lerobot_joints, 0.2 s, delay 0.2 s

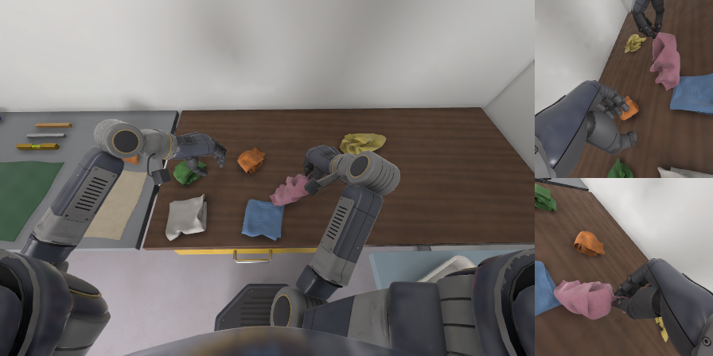R joints 106 -30 -95 120 -1 -87 -43, 447 -125 947, 12 5 -99, 92 38 13, 0, tips 15 41 125, 22 53 126, 6 52 126, -13 47 122, -28 49 109. L joints 67 50 -77 107 74 -70 -28, 454 154 972, 8 -12 -99, -55 83 -14, 36, tips 15 -22 124, 21 -72 125, 4 -72 125, -12 -73 122, -28 -74 109. Torso joints 622. Base. Head 0 57. Camera 102 0 1470, 54 0 -84, 0 -100 0
{"right_j1.pos": 105.6, "right_j2.pos": -29.7, "right_j3.pos": -94.8, "right_j4.pos": 120.3, "right_j5.pos": -1.2, "right_j6.pos": -86.7, "right_j7.pos": -42.6, "right_grip.pos": 0, "right_thumb_x.pos": 15.3, "right_thumb_y.pos": 40.9, "right_thumb_z.pos": 124.6, "right_index_x.pos": 21.9, "right_index_y.pos": 53.3, "right_index_z.pos": 126.1, "right_middle_x.pos": 5.6, "right_middle_y.pos": 52.1, "right_middle_z.pos": 126.0, "right_ring_x.pos": -12.6, "right_ring_y.pos": 47.3, "right_ring_z.pos": 122.1, "right_little_x.pos": -28.0, "right_little_y.pos": 49.2, "right_little_z.pos": 108.7, "left_j1.pos": 67.0, "left_j2.pos": 49.7, "left_j3.pos": -77.2, "left_j4.pos": 106.9, "left_j5.pos": 73.7, "left_j6.pos": -70.1, "left_j7.pos": -28.2, "left_grip.pos": 37, "left_thumb_x.pos": 14.5, "left_thumb_y.pos": -21.6, "left_thumb_z.pos": 124.2, "left_index_x.pos": 20.7, "left_index_y.pos": -72.3, "left_index_z.pos": 125.4, "left_middle_x.pos": 4.3, "left_middle_y.pos": -72.3, "left_middle_z.pos": 125.2, "left_ring_x.pos": -12.4, "left_ring_y.pos": -72.5, "left_ring_z.pos": 121.8, "left_little_x.pos": -27.9, "left_little_y.pos": -74.5, "left_little_z.pos": 109.2, "t1.pos": 622.3, "forward.pos": 0.0, "left.pos": 0.0, "turn_left.pos": 0.0, "pan.pos": -0.1, "tilt.pos": 57.4}

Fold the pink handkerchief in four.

{"right_j1.pos": 106.4, "right_j2.pos": -35.9, "right_j3.pos": -91.4, "right_j4.pos": 120.3, "right_j5.pos": -3.7, "right_j6.pos": -88.0, "right_j7.pos": -50.1, "right_grip.pos": 0, "right_thumb_x.pos": 20.7, "right_thumb_y.pos": 81.1, "right_thumb_z.pos": 101.6, "right_index_x.pos": 19.3, "right_index_y.pos": 30.0, "right_index_z.pos": 114.7, "right_middle_x.pos": 4.9, "right_middle_y.pos": 40.3, "right_middle_z.pos": 119.5, "right_ring_x.pos": -12.6, "right_ring_y.pos": 47.2, "right_ring_z.pos": 122.1, "right_little_x.pos": -27.9, "right_little_y.pos": 49.2, "right_little_z.pos": 108.7, "left_j1.pos": 67.0, "left_j2.pos": 49.7, "left_j3.pos": -77.2, "left_j4.pos": 106.9, "left_j5.pos": 73.7, "left_j6.pos": -70.1, "left_j7.pos": -28.2, "left_grip.pos": 37, "left_thumb_x.pos": 14.7, "left_thumb_y.pos": -21.6, "left_thumb_z.pos": 124.2, "left_index_x.pos": 20.6, "left_index_y.pos": -72.3, "left_index_z.pos": 125.4, "left_middle_x.pos": 4.3, "left_middle_y.pos": -72.3, "left_middle_z.pos": 125.2, "left_ring_x.pos": -12.4, "left_ring_y.pos": -72.6, "left_ring_z.pos": 121.8, "left_little_x.pos": -27.8, "left_little_y.pos": -74.7, "left_little_z.pos": 109.2, "t1.pos": 622.5, "forward.pos": 0.1, "left.pos": 0.0, "turn_left.pos": 0.0, "pan.pos": -0.1, "tilt.pos": 57.4}
